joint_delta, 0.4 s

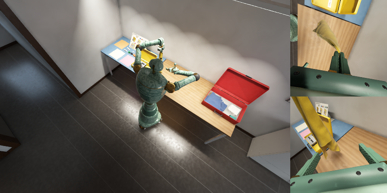R joints 110 37 -123 124 26 -34 -82, 467 -20 413, 55 66 -51, 76 -65 0, 110. L joints 113 37 -83 93 131 -119 6, 516 185 577, 34 -2 -94, 94 0 34, 3. Torso joints 477. Base. Camera -803 -467 1720, 42 30 -86, 59 -81 1

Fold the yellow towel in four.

R527501495514513497505500 L531501483500518504497498 T475
